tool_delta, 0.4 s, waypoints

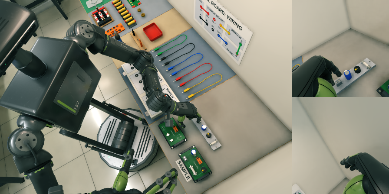R -84 471 44, 46 39 80, 89 -13 -44, 96, tips 15 -12 123, 21 106 124, 4 106 125, -13 107 122, -28 104 102. L 34 858 249, 13 94 -31, -96 4 -27, 34, tips 15 -13 125, 15 -80 125, 6 -44 74, -10 -40 66, -22 -40 59. Camera 1749, -18 89 41, 98 20 0

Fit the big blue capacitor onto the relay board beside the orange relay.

R500500500500500500500 L508473503516499452500t500500500i501500500m500500500r500500500l500500500
